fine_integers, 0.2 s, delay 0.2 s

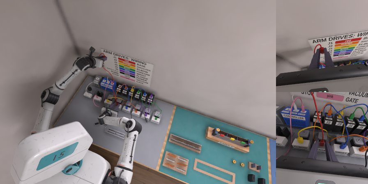R 594 43 54, 81 -1 -59, -2 -100 0, 27. L 750 177 431, 80 -2 -60, -2 -100 0, 17. Base. Camera 92 -298 1274, 49 15 -86, 34 -94 3
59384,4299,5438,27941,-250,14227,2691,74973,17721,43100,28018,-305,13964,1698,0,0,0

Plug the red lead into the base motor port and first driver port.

58254,4297,7187,27955,-240,14200,2693,74972,17717,43094,28022,-304,13951,0,-2,22,2
